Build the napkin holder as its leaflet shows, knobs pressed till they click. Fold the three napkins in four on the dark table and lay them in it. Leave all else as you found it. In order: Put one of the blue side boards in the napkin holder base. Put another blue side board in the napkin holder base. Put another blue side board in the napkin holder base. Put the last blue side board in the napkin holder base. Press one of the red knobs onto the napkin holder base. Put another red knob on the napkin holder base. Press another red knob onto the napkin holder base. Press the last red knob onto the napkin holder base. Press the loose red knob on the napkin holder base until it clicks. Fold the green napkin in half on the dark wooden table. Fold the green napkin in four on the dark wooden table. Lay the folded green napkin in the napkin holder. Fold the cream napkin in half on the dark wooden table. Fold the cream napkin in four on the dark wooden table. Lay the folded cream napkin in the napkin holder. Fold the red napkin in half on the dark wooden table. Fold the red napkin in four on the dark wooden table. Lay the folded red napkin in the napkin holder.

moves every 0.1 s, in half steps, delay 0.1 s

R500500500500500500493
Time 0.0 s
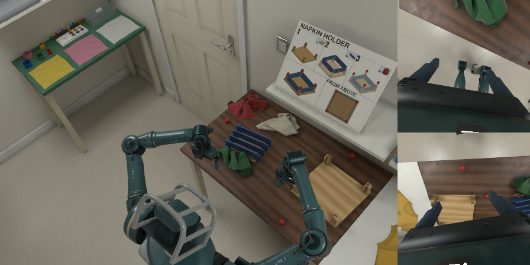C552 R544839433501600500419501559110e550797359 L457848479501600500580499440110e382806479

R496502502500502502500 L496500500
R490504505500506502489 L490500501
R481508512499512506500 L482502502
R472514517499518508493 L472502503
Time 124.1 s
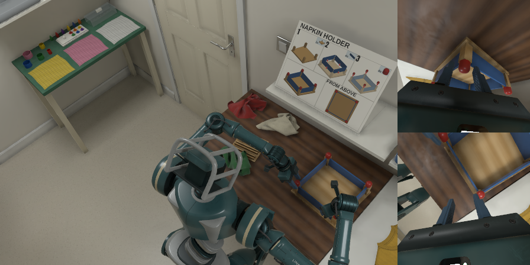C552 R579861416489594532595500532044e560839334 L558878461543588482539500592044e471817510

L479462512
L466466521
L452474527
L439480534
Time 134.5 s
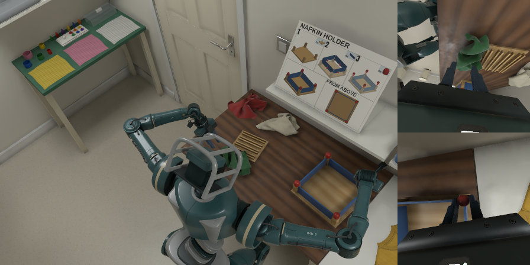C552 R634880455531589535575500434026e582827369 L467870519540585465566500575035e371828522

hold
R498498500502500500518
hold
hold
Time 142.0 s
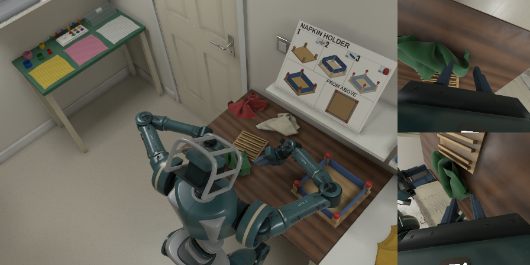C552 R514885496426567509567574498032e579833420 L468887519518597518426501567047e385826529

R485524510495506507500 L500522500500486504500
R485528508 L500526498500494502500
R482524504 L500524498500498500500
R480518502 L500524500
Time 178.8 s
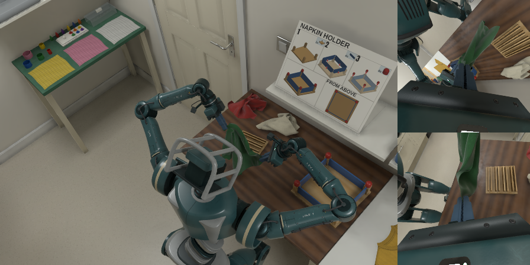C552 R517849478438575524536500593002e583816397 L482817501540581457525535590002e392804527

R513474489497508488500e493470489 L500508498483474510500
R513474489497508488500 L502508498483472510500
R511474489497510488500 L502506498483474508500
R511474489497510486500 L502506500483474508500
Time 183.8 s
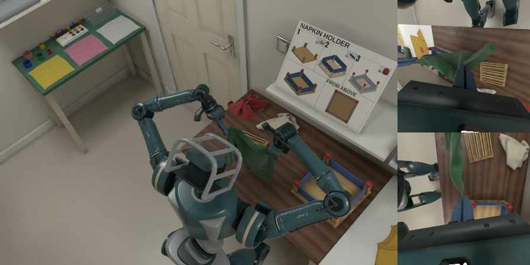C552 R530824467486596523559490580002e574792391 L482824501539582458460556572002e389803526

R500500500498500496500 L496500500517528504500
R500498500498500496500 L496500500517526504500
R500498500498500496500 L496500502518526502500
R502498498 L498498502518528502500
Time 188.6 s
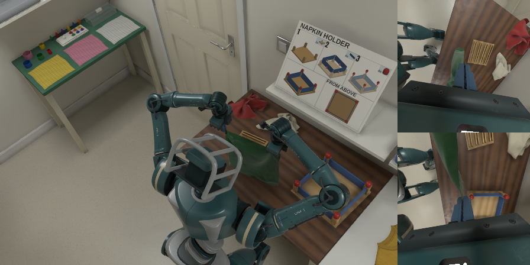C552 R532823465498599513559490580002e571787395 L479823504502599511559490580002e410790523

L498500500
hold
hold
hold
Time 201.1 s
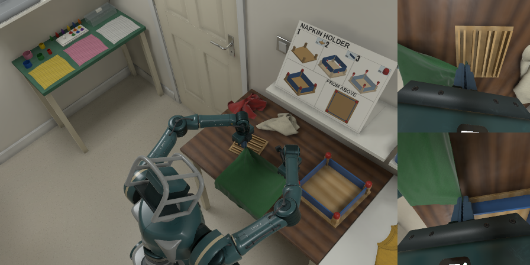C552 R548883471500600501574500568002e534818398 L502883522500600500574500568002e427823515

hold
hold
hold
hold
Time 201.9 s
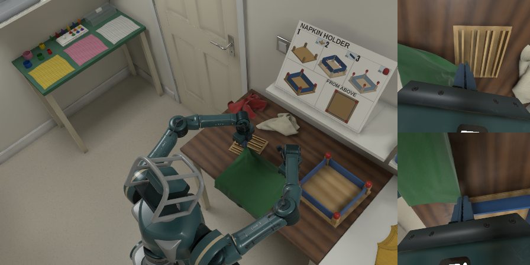C552 R549882472500600501574500568002e533818398 L502883523501600500574500568002e427823515

hold
hold
hold
R502500502500500498500 L502500502502500500500
R504502504 L505502506
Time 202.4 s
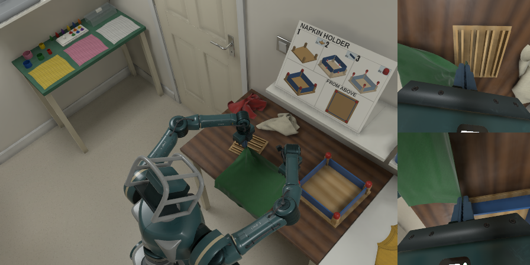C552 R549883472500600501574500568002e533818398 L502883523501600500574500568002e427823515

R509504507504500496500 L509504509504500496500
R513506511505500493500 L513506511505500493500
R518506514507500491500 L516506515509502491500
R520506518509500489500 L520506518509502491500
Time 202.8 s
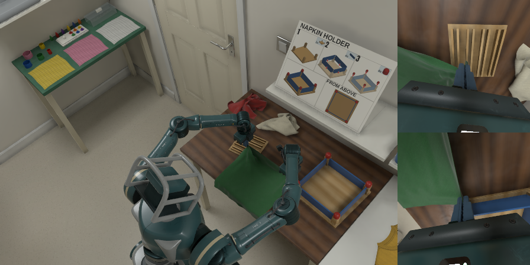C552 R551883474504600503573495568002e533819399 L505884525504600503573495568002e428823514

R522510520511500487500 L522508522511500489500
R524510524513500487500e498498502 L524510524513500487500
R526510523513500487500 L524510524513500487500
R526508523513500487500 L526510523513500487500
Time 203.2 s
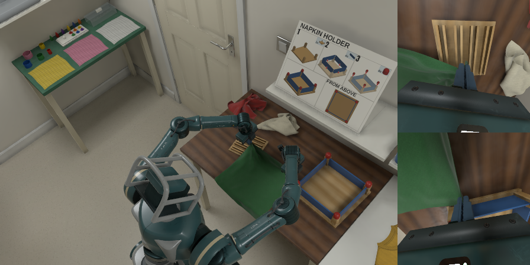C552 R555885478511599510573485567002e533819400 L509886529511599511573485567002e428824514

R524510524511500487500 L526510522513500487500
R526510523511500487500 L524510522511500487500
R524508520511500489500 L522508522511502489500
R520506516511500489500 L520506518509502489500
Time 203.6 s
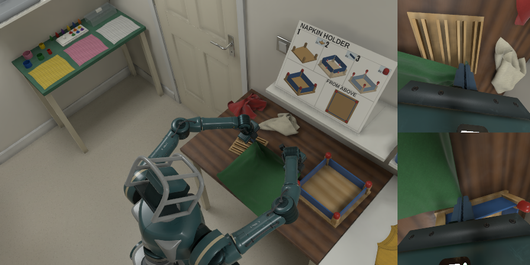C552 R561887484522596519570471565002e533820401 L515888534521596520570471565002e429826514

R515504513509500491500 L515504513507500491500
R511504511505500493500 L511504511507500493500
R511504507504502496500 L509504507
R505502506 L504502504502500498500
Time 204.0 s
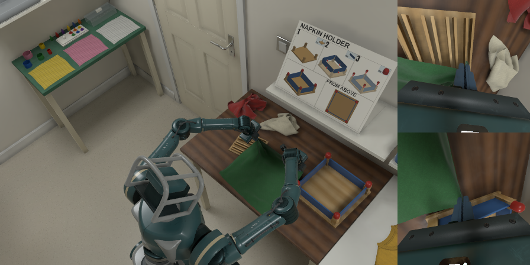C552 R564888486527593524568464563002e533821401 L518889537527593525569463563002e429827514

R502500502502500498500 L502500502
hold
hold
hold
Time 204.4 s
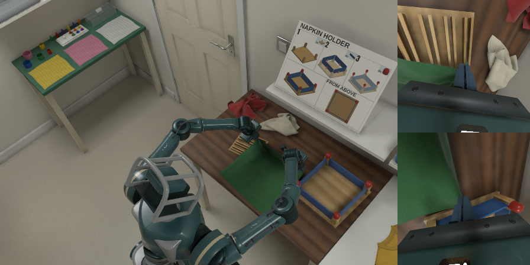C552 R565889487528593525568462563002e533822401 L518889538527593525569463563002e430827514

hold
R498498498 L498498498
R496494496 L498496496
R493488495500502500500 L496492496
R491486491 L493488493500502500500
R487480489500502500500 L489484489500504500500
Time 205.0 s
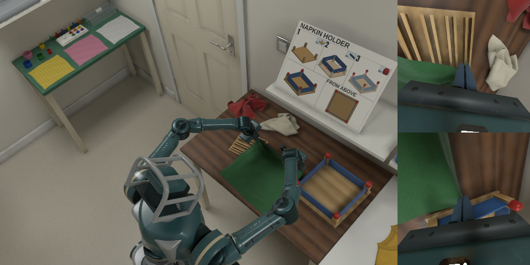C552 R564888486528593525568462562002e533820400 L518889537527593525569463563002e429827514

R484476485500504502500 L487480487500504500500
R482472484 L486478485500504500500
R480470482500504500500 L486476485500504500500
R478470482498504500500 L486474483500504500500
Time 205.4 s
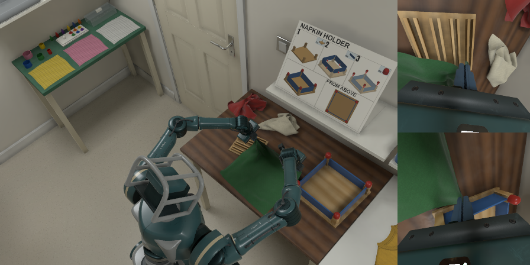C552 R561882483528593525570463561002e534816396 L515884534528593525570463560002e425824516

R480470480498504500500 L484476481500504500500
R478472480500504500500 L482478482500504498500
R476474478 L482478480
R474478477502502500500 L480480478500502498500
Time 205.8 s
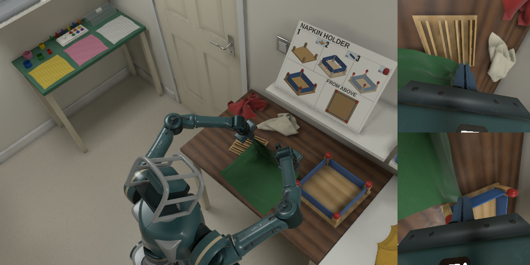C552 R556876479529593523572463559002e535811392 L512879530530592524572462558002e421820518

R473480475502502498500 L480482476
R471484471e501474472 L476486476502502498500e477480506
R471484471502500498500 L475488474
R471488471502500498500 L475488474502500498500
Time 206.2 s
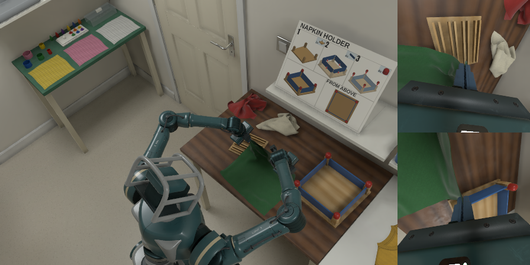C552 R550872473531592524572461557002e535806386 L507875525531592524572460557002e416817519

R471492469502502498500 L473490473504500498500
R469494469504500498500 L473494473504500496500
R469496471504500496500 L473498473504500496500
R469500471504500496500 L475502472504500496500
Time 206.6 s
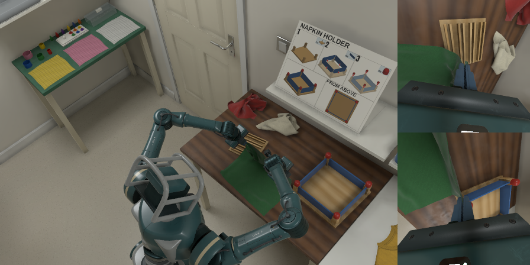C552 R544870466533591526571458556002e536803379 L501873520533590527571457556002e410814521

R469504471504500496500 L473504473504500496500
R469506471505500493500 L473506473503500494500
R469510471505500493500e498490480 L473510473503500494500
R469512471503500494500 L473512473505500493500
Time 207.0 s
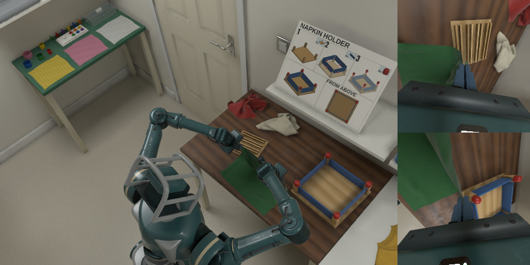C552 R537870460536589529569453555002e536801374 L496874514537588529569453555002e405814522

R471512471503500494500 L475512474505500493500
R473516473503500494500 L476516476505500493500
R473518475505500493500 L476518476504500496500
R475522474505500493500 L478520478505500493500e490504503
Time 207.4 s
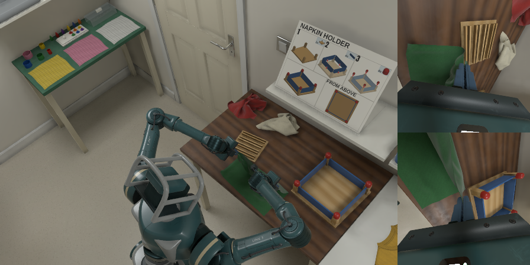C552 R531873454541586532567448553002e536800370 L490877508541585533567447553002e402815523

R478522476505500493500 L482520480505500493500e494504503
R478526478505500493500 L482522480505502493500e496510502
R478528480505500493500 L482524482505500493500
R480528480505500493500 L482526482505500493500
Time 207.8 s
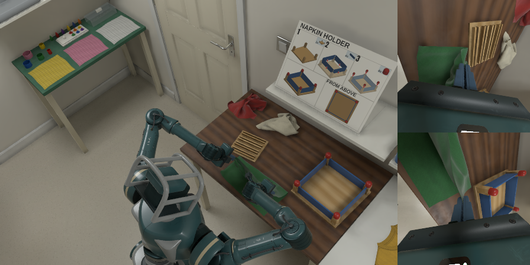C552 R526878449545582536564443551002e537802370 L486881504545582536564442551002e400817524

R482526482505502493500 L484524483505500493500
R482526484503500494500 L484522485505500493500
R482526484503500494500e502512518 L486524485504500496500
R484526485504500496500 L489524487504500496500
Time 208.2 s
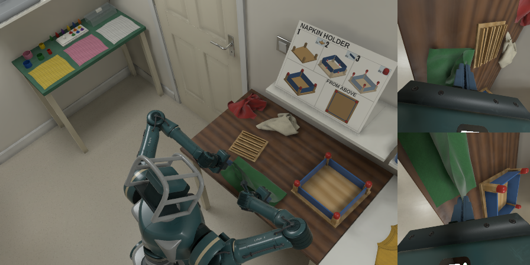C552 R522884445548579538562438549002e538806372 L482886500549578539561437548002e400821524

R487526487502500496500 L489522489
R489526487502500498500 L489522489502500498500
R491524489502500498500 L491522489502500498500
R491524491502500498500 L493520491
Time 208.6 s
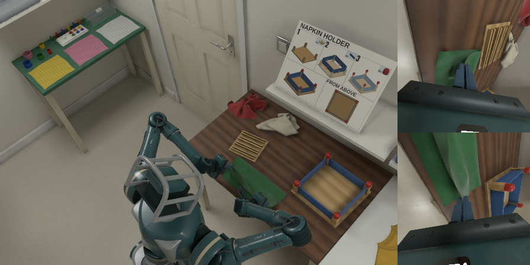C552 R519889442551576540560435548002e539809375 L480891498551576541560435547002e401825525

R491522491 L493520493502502498500
R491520493502500498500 L493518495
R493518493 L493516495500500498500e502508500
R495514494 L496512496e504502500
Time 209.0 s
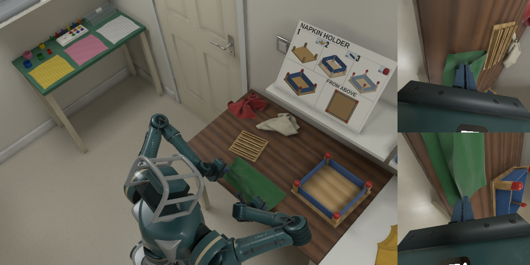C552 R517894440552575541559434547002e539813377 L478896496552575541559434546002e402828525

R496510496 L498508496
R498506498 L498506496502500500500
hold
R500502500 L500502500
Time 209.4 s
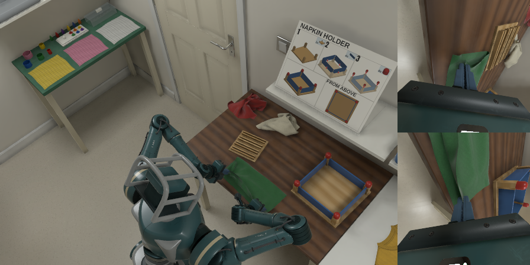C552 R516896439552575541559434546002e540815379 L478897496553574541558433546002e402829525

hold
hold
hold
hold
L500500500500500500510
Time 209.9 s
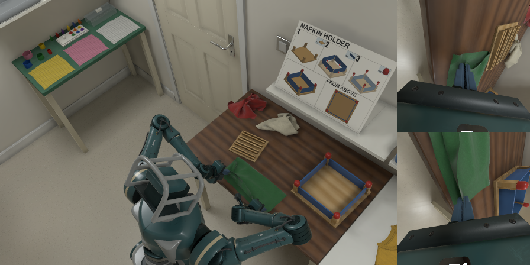C552 R516896439552575541559434546002e540816379 L478898495553574542558433546002e403829525

L500498500500500500513
L500496500
L498500500500500500507
L498498500
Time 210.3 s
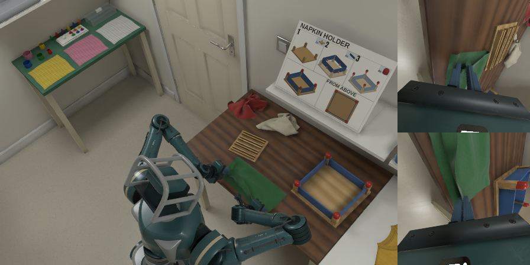C552 R516896439552575541559434546002e540816379 L478897496553574542558433546019e403829525

L498500498
hold
hold
L498498500
L496496498
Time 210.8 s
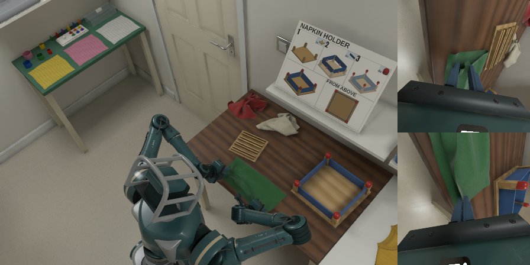C552 R516897439552575541559434547002e540816379 L478897495553574542558433546022e402828525

L496492496
L493488493
L491484491
L489482491
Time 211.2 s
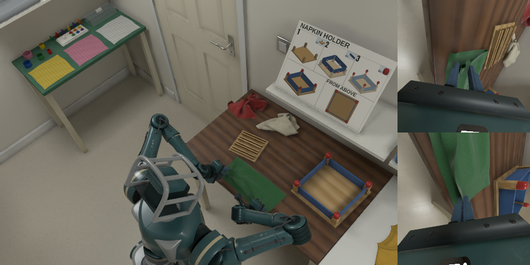C552 R516896439552575541559434546002e540816379 L476895494553574542558433546022e402828525

L489482491498500500500
L489482493498500502500
L491478493496500504500
L491476493495500509500
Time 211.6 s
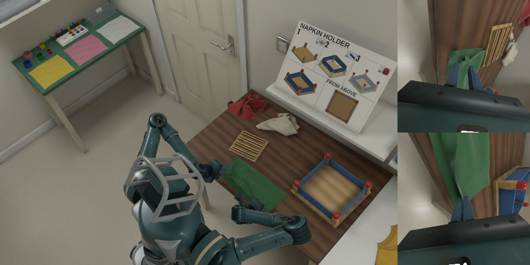C552 R516896439552575541559434546002e540816379 L474891493552575541559433546022e400826525

L493474495491500513500
L493470495487500515500
L496468496486498518500
L496468496486500519500
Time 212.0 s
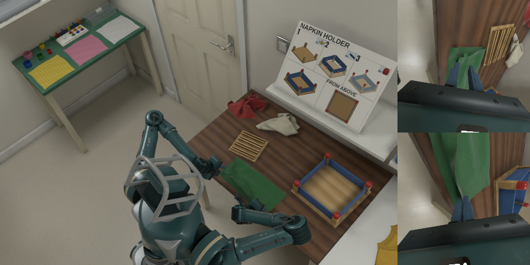C552 R516896439552575541559434546002e540816379 L472885491545582535565443551022e398820525

L496472496488500517500
L496476496489500513500e495472494
L496482498491500509500e495480494
L498490498495500507500
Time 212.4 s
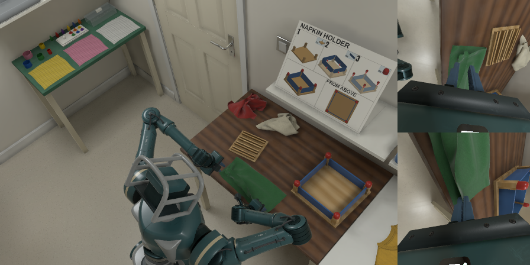C552 R516897439552575541559434547002e540816379 L471879490535589528570455555022e397814524

L500496500
hold
hold
hold
L498502502496496500500
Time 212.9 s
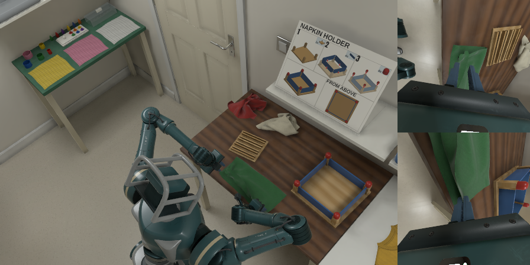C552 R516896439552575541559434546002e540816379 L471878490533591526571458556022e397813523

L498504502492492501500
L497504506488488501500
L497506506482484502500
L497508508476478502500
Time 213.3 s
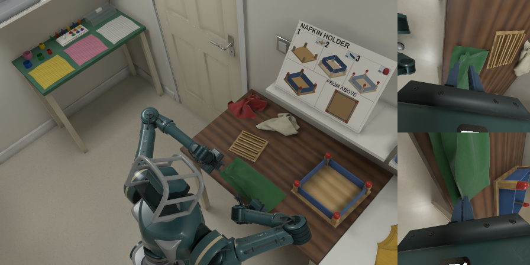C552 R516896439552575541559434546002e540816379 L471878491530593522568463564022e395814524

L495508511474474503500
L495508513472472503500
L495508511472474503500
L495508511472474503500
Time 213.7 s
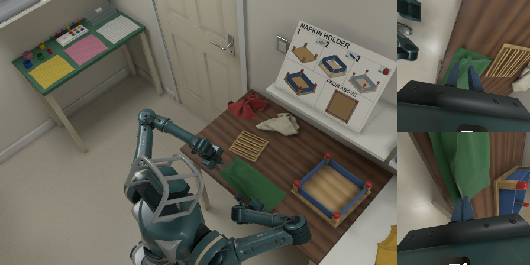C552 R516896439552575541559434546002e540816379 L470880493526596508554479581022e391817525

L495508511472472503500
L497508510472472503500
L497506510472472503500
L497506510472474503500
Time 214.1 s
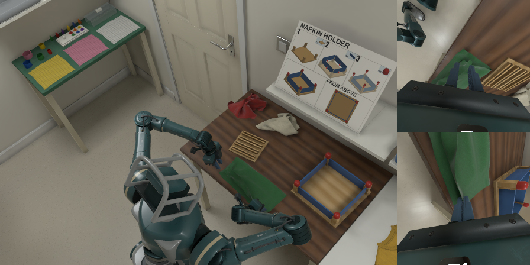C552 R516896439552575541559434546002e540816379 L469882495524597493537498593022e386821525

L497506510472474503500
L497506510472472503500
L497506510472472503500
L497506510472474501500
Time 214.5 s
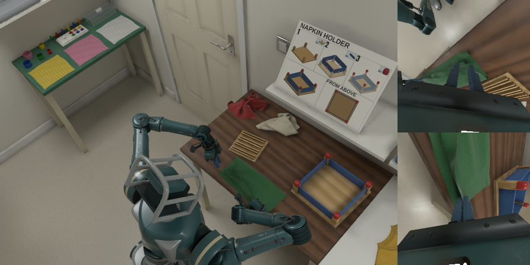C552 R516896439552575541559434546002e540816379 L468883497525594477517519597022e382824526

L499506510472474501500
L499504510472474503500
L499504510472472503500e482506498
L499504512472472503500
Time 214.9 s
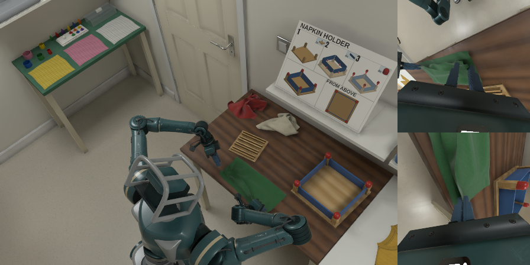C552 R516896439552575541559434546002e540816379 L468884500529588463498539592022e378828525

L499504514472472503500
L499504512472474503500
L499504510472474503500
L499504512472474503500
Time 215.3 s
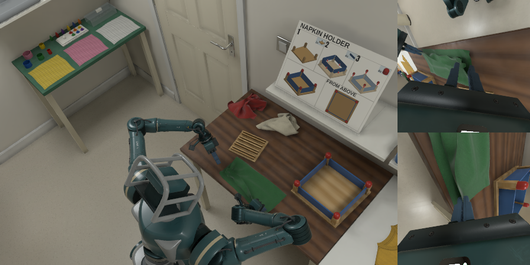C552 R516896439552575541559434546002e540816379 L468884502535581453482555581022e374830525

L499504512472474503500
L499504512472474503500
L501506510474474503500
L503510508480480502500
